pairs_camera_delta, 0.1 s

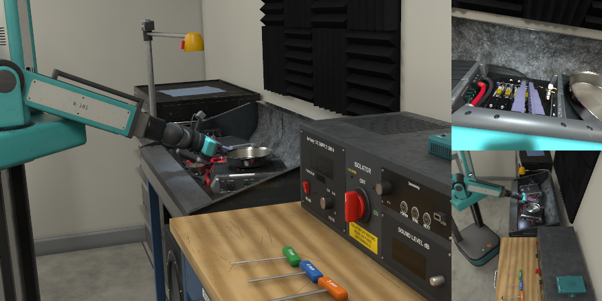R 71 24 2114, 90 28 34, 29 20 -94, 8. Camera 1340, -5 -98 -22

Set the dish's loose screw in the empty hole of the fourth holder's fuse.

position x=+0 y=+2 z=+1 rotation rx=-0.1 ry=+0.0 rz=+0.0 grip=-3
